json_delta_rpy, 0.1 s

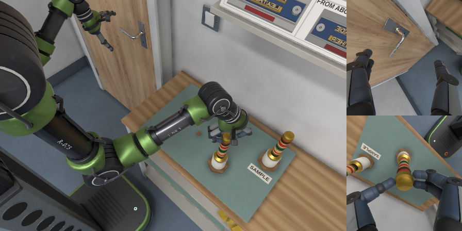R 482 -407 1038, -1 1 -100, -68 73 1, 32, tips 0 -26 127, 12 24 130, -12 24 130. L 530 258 1118, 64 10 -76, -61 -53 -59, 126, tips 0 75 145, 12 -74 147, -12 -74 147. Base. Camera 80 -552 1775, 39 39 -83, 68 -73 -2

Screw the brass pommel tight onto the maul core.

{"right": {"position": {"x": -0.2, "y": 0.2, "z": 0.4}, "rotation": {"roll": 0.1, "pitch": 0.4, "yaw": -1.0}, "grip": 0.23, "thumb": {"thumb_x": 0.0, "thumb_y": 4.0, "thumb_z": -2.0}, "index": {"index_x": 0.0, "index_y": 1.1, "index_z": -1.0}, "middle": {"middle_x": 0.0, "middle_y": 1.0, "middle_z": -1.0}}}
